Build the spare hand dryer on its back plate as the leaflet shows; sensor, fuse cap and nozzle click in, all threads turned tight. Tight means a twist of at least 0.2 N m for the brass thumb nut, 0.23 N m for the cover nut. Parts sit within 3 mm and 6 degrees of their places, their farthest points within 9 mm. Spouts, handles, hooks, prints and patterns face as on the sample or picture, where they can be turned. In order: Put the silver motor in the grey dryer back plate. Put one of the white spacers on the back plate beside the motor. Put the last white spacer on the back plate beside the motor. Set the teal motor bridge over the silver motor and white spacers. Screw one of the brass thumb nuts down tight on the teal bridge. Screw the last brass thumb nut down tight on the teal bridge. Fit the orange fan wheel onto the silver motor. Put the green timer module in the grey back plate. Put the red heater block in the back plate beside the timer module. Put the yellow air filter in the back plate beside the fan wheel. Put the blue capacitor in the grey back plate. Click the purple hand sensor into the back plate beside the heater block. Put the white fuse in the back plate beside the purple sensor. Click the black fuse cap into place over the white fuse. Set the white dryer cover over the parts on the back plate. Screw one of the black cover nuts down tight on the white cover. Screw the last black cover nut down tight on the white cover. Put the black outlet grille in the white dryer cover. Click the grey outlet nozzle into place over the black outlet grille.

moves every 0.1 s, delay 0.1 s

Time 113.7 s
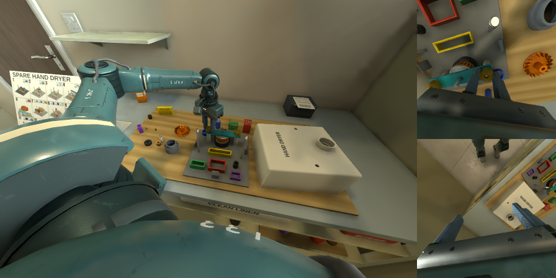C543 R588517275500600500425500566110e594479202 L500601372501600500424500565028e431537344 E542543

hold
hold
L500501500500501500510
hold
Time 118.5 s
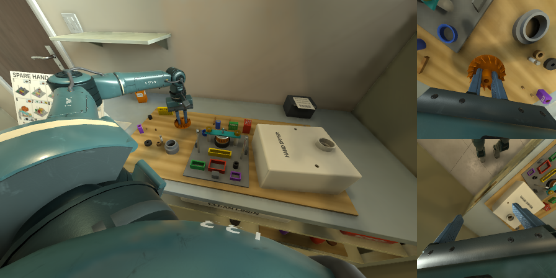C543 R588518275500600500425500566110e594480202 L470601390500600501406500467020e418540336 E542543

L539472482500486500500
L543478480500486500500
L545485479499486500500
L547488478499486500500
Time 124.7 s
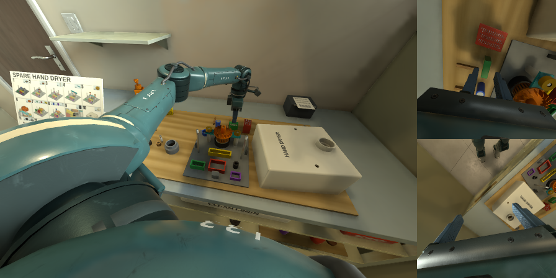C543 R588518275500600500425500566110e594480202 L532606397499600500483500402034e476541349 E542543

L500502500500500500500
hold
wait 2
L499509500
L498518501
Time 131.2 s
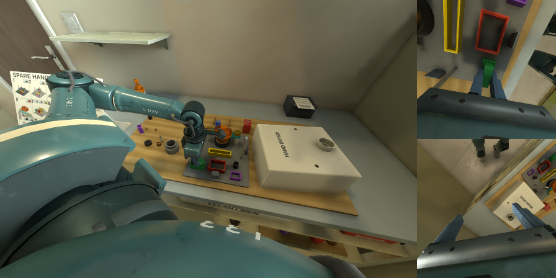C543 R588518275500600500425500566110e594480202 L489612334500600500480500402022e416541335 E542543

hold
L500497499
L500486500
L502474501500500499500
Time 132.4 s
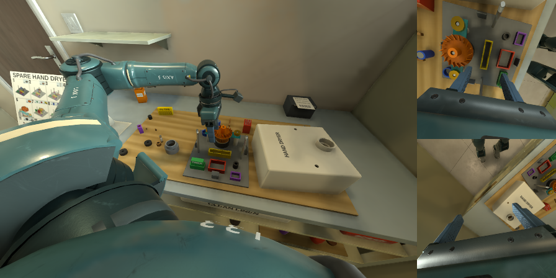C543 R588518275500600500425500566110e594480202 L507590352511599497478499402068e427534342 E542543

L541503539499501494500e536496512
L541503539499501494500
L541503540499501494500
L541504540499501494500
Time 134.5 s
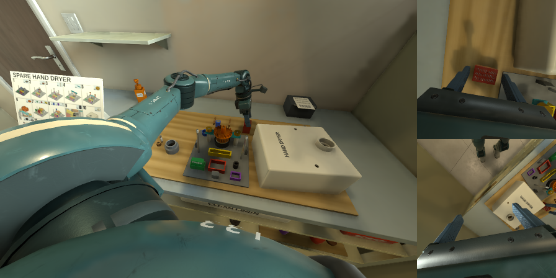C543 R588518275500600500425500566110e594480202 L551608396533594492475500403071e480547348 E542543

L500508500
L500503500
hold
L500501500
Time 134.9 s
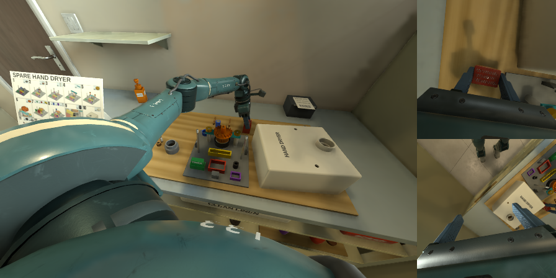C543 R588518275500600500425500566110e594480202 L551611396533594492475500403053e480548348 E542543

hold
hold
L500490500500497500500
L500479500500492500500
L500466500500487500500
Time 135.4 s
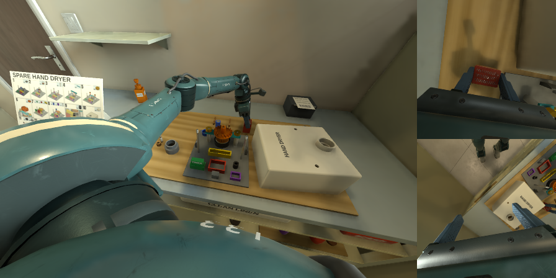C543 R588518275500600500425500566110e594480202 L551608396533594493478500402053e480548348 E542543

L498459498500483500500e482473504
L495457493500482500500
L491461487500481500500
L485468479500481500500
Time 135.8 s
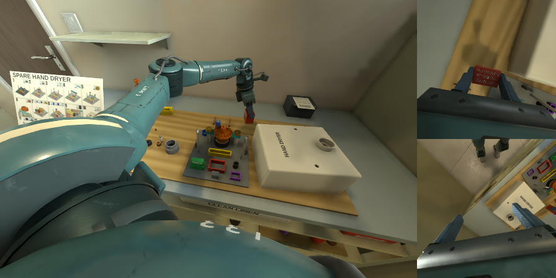C543 R588518275499600500425500566110e594480202 L548590393533594502506500400053e468535350 E542543

L481474473499481499500
L478481468499481499500
L477487466499481500500
L477492465499482500500
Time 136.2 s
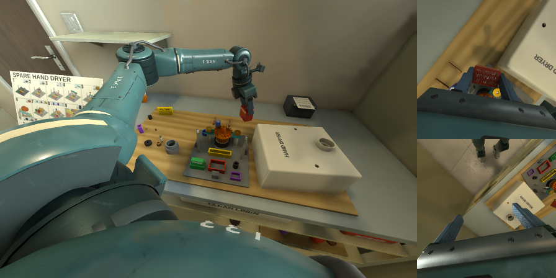C543 R588518275500600500425500566110e594480202 L540582380532594512533500406053e452528348 E542543

L476495465499482500500
L475497464499481501500e474493493
L475498464500481501500e477494493
L476497464500481500500e480496493
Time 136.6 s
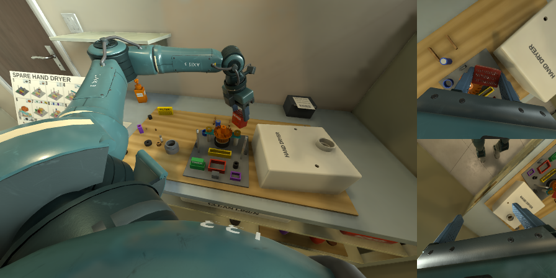C543 R588518275500600500425500566110e594480202 L530580365528594520557500418053e440526345 E542543

L476498465499481500500
L476499465499481500500
L476501465499481500500
L476505465499481500500
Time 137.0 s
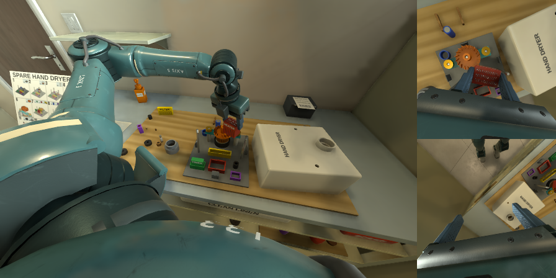C543 R588517275500600500425500566110e594480202 L519580350522594526578500437053e433526343 E542543

L476510466499481501500
L479518469500481501500e500500501
L482526474500481500500e506500502
L488531482499482500500
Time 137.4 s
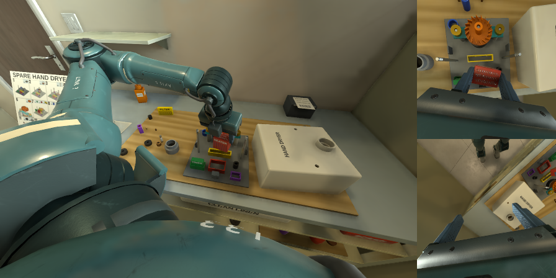C543 R588518275500600500425500566110e594480202 L510587337514594532592500461053e432527343 E542543

L493532490499484500500
L498527496499488500500
L500520498500492500500
L500513500500495500500
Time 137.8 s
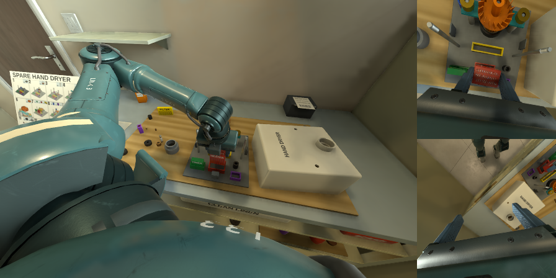C543 R588518275500600500425500566110e594480202 L509598334508594533598500478053e438530345 E542543

L500508500
L500504500
hold
hold
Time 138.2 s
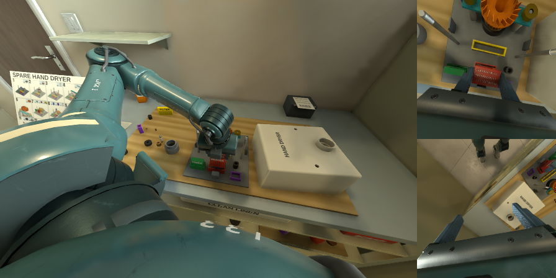C543 R588518275500600500425500566110e594480202 L509601334507594533598500480053e439531346 E542543

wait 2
L500502501
L499504502
L499506501
L500507500
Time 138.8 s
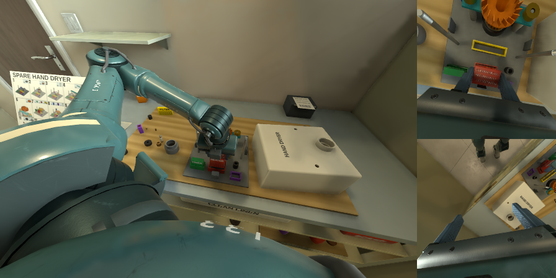C543 R588518275500600500425500566110e594480202 L508602335507594533598500480053e438531346 E542543

L500510500
L500513500
L500513500
L500511500
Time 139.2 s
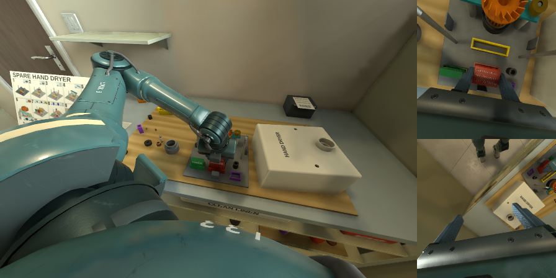C543 R588518275500600500425500566110e594480202 L508607335507594533598500480053e440534346 E542543

L500507500
hold
hold
hold
L500502500500500499510
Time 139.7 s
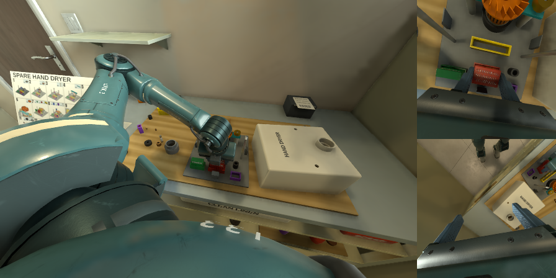C543 R588518275500600500425500566110e594480202 L508608335506594533598500480053e440534347 E542543

hold
hold
hold
L500493500
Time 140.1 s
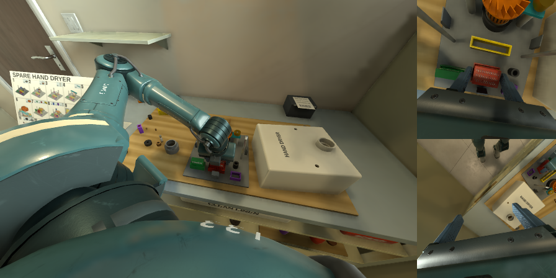C543 R588518275500600500425500566110e594480202 L508609335507594533598500480063e440534347 E542543

L500480500500499500500e496489498
L500466500e494483496
L499454500501498500500e493480494
L495450506502498500540
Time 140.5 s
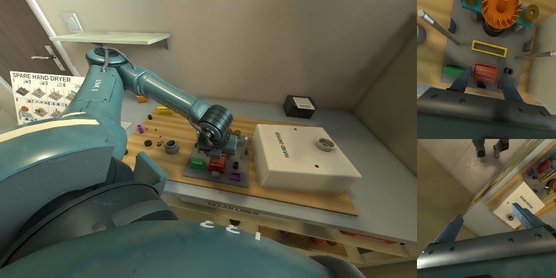C543 R588518275500600500425500566110e594480202 L508596335507594534598499482063e437529345 E542543

L488453516502498500500
L479464528502497500500
L472480538502497500500
L468494544502498500500
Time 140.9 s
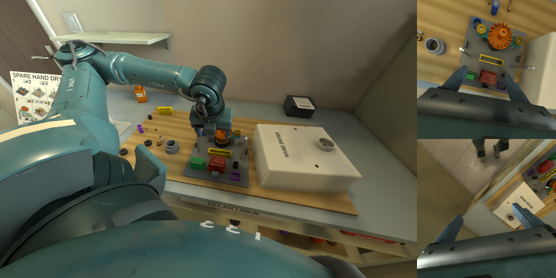C543 R588518275500600500425500566110e594480202 L501581345506593536599499485091e424529339 E542543

L467502546502498500500
L467507545503497500500
L468510544503497500500
L468511544503497501500
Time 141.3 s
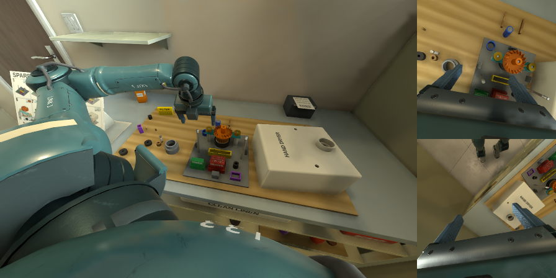C543 R588518275500600500425500566110e594480202 L487583364505592539599499488103e410539330 E542543

L468511544
L468510544502498500500
L468510544503497500500
L468510544503497500500
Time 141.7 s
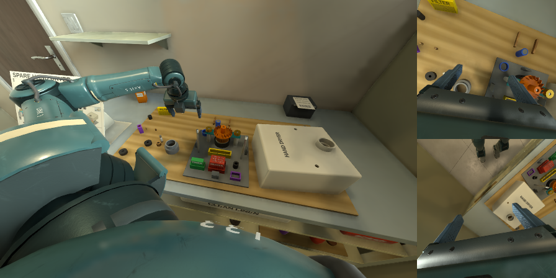C543 R588518275500600500425500566110e594480202 L473588382504591542600500492103e405543325 E542543

L468510543502498500500
L468511543502498500500
L468511544503497500500
L468510544503497500500
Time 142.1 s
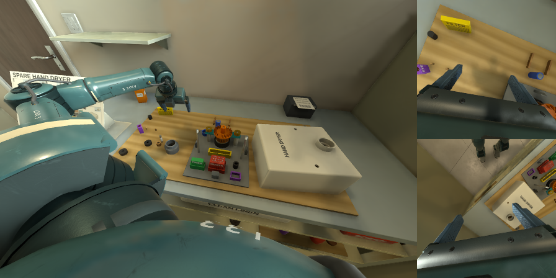C543 R588518275500600500425500566110e594480202 L459592401502589545600500495103e404544324 E542543

L469510544502498500500
L470510544502498500500
L470511543502498500500
L471511541502498500500e517493515
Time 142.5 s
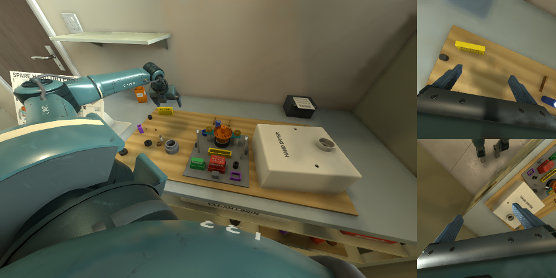C543 R588518275500600500425500566110e594480202 L445597419501588547600500498103e408542328 E542543

Re501499500 L473512539502498500500e520491517
L479510533502498500500
L485507524502498500500
L492508514
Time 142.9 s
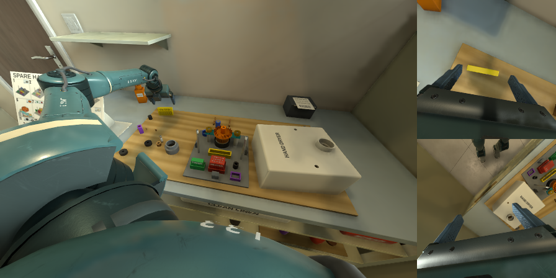C543 R588518275500600500425500566110e594480202 L435602433499587549600500501103e415540335 E542543

L497509507501500500500
L500507503
hold
hold
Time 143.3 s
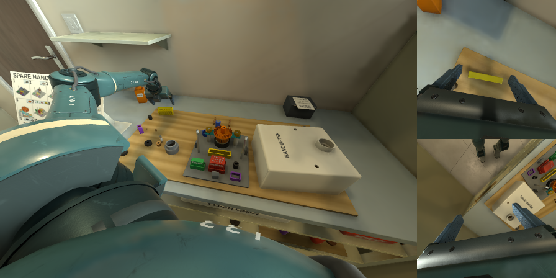C543 R588518275500600500425500566110e594480202 L434604435499587550600500501103e417540336 E542543

hold
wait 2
L501507499
L502513498
L502517499
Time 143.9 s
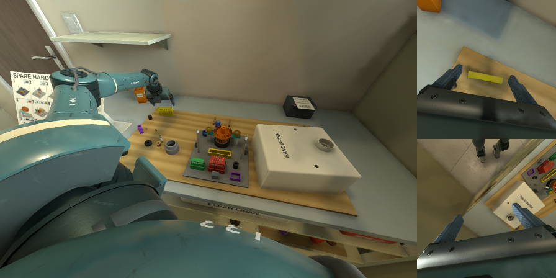C543 R588518275500600500425500566110e594480202 L434607434499587550600500501103e418541337 E542543

L501516500
L500513500
L500509499500500500474
L500505500
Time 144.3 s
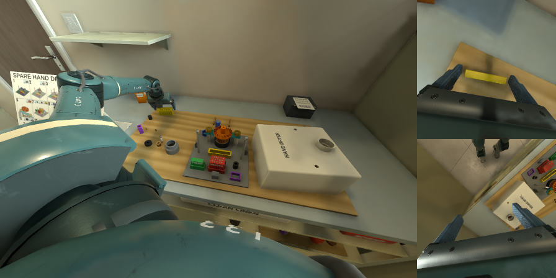C543 R588518275500600500425500566110e594480202 L434612434499587550600500501097e419542337 E542543

L500503500
hold
hold
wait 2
L502489498
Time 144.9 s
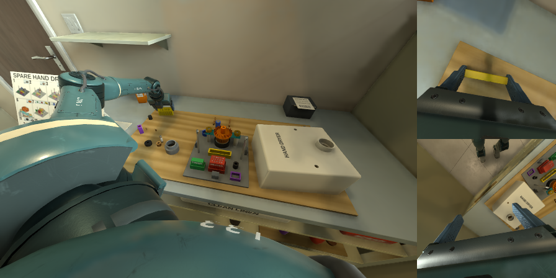C543 R588518275500600500425500566110e594480202 L434613434499587550600500501085e419542338 E542543

L505477494500501500500
L513468485500502500500
L522467476500502500500
L529472469500502500500
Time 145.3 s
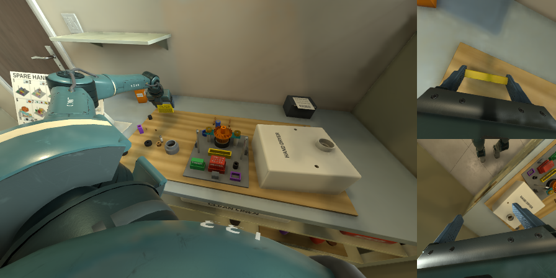C543 R588518275500600500425500566110e594480202 L439603430500587550600500499085e412541332 E542543

L533479464500502500500
L535486462500503500500
L536489461
L537491461499502499500
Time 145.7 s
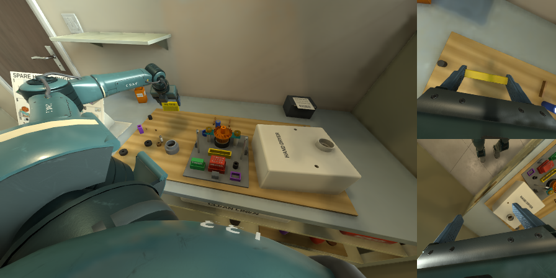C543 R588518275500600500425500566110e594480202 L453595415502586550600500496085e406542327 E542543

L537492461499503499500
L536492461499503500500
L536492461500503500500
L537492460
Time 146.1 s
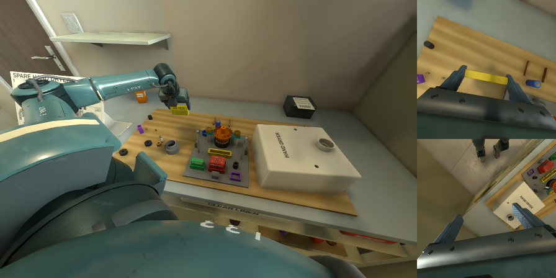C543 R588518275500600500425500566110e594480202 L468591398504587550600500493085e406542327 E542543

L537492461499502500500
L537492461499503500500
L537491461499503500500
L537491461499503500500e519488514
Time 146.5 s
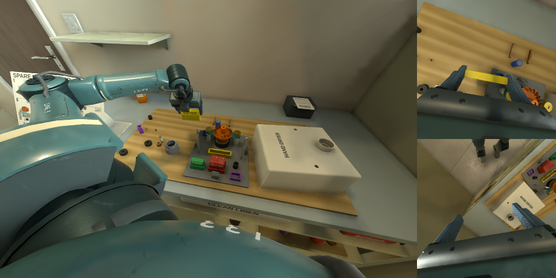C543 R588518275500600500425500566110e594480202 L483587382505587550599500489085e411540331 E542543

L536492461500503499500e521484515
L536494461500503499500
L536498461
L536508462499502500500
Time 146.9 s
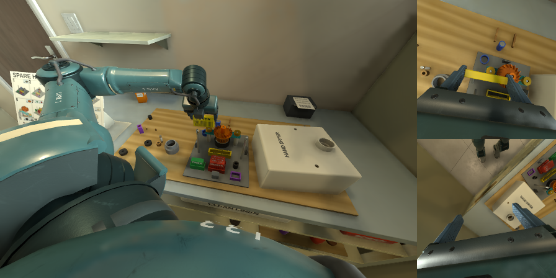C543 R588518275500600500425500566110e594480202 L499584366508587550599500485085e422533339 E542543

L533518465499503500500
L524529474499503500500
L515535484
L506531493500502499500e512506505
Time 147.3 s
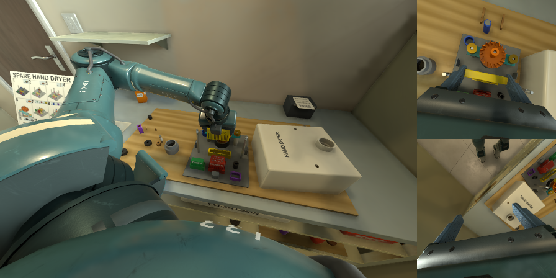C543 R588518275500600500425500566110e594480202 L511593353509587549598500482085e435532345 E542543

L502523498
L500515500
L500510500
L500505500
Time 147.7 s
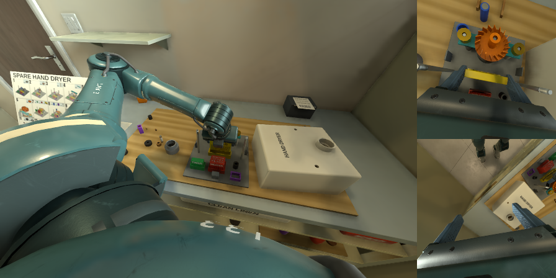C543 R588518275500600500425500566110e594480202 L512602352510587549598500481085e437534346 E542543

hold
hold
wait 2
L499501500
L499502500
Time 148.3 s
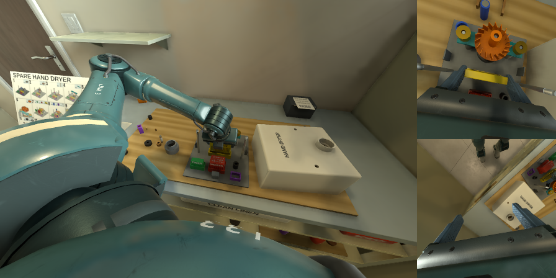C543 R588518275500600500425500566110e594480202 L512603352510587549598500481085e437535346 E542543

L499504500
L500507500
L500511500
L500514500
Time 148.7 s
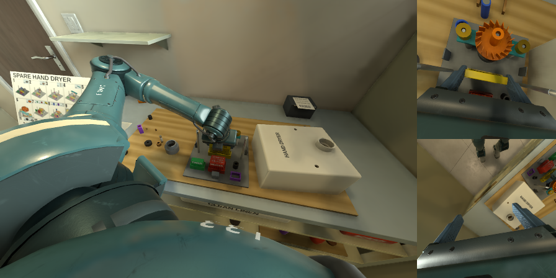C543 R588518275500600500425500566110e594480202 L512606352510587549598500481085e438536346 E542543

L500514500
L500511500
L500506500
hold
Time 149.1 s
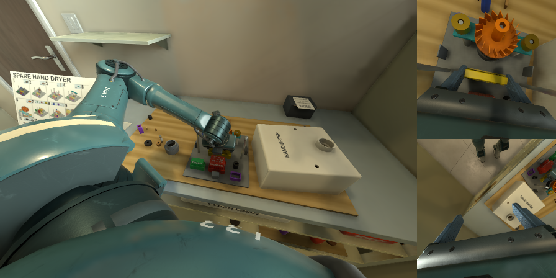C543 R588518275500600500425500566110e594480202 L512610352510587549598500481085e439538347 E542543

L500502500
hold
L500502500499500500510
hold
hold
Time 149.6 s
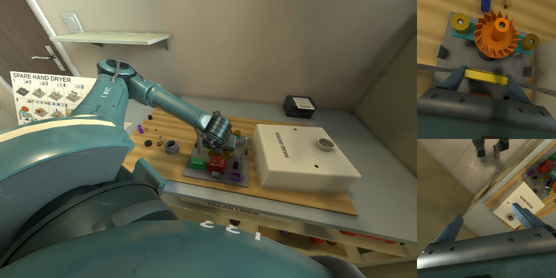C543 R588518275500600500425500566110e594480202 L512610352509587549598500481090e439537347 E542543

hold
L500498500
L500488500
L500476501499501500500
